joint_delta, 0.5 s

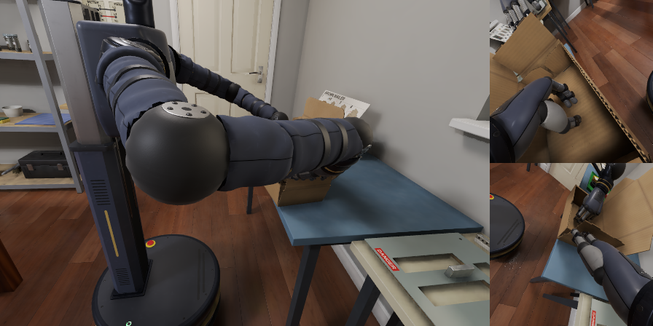R joints 69 71 -77 102 108 -65 -57, 461 -303 854, -1 -9 -100, 16 98 -9, 30, tips 55 104 74, 27 143 97, 4 154 101, -18 145 97, -40 123 85. L joints 65 28 -88 89 90 -46 -36, 486 -14 759, 0 -4 -100, -4 100 -4, 22, tips 15 -28 125, 24 -66 125, 6 -66 125, -10 -40 66, -22 -39 60. Torso joints 634. Base. Camera 209 -732 1182, 17 88 -44, 98 -16 6

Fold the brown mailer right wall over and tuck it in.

R551421477498482460530501i500500500m501501499r500500500l500500501 L486499501487507508478499t497500500i500500500m500500500r500500499l501500500 T499 B500500500
